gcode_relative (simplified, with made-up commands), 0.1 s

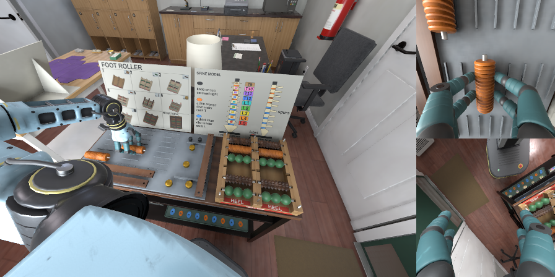R 316 -300 263, 0 0 -100, 16 99 0, 112, tips 19 -66 131, 19 66 131, -19 66 131, -19 -66 131. L 267 540 34, -1 0 -100, 91 41 0, 28, tips 19 21 131, 19 -24 131, -19 -23 131, -19 21 131. Base. Head 33 49. Camera 117 44 549, 55 36 -75, 55 -84 0

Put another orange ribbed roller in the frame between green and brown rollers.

T2 G91 G1 X1.2 Y-3.4 Z15.3 A0.0 B0.0 C0.0 S13.1
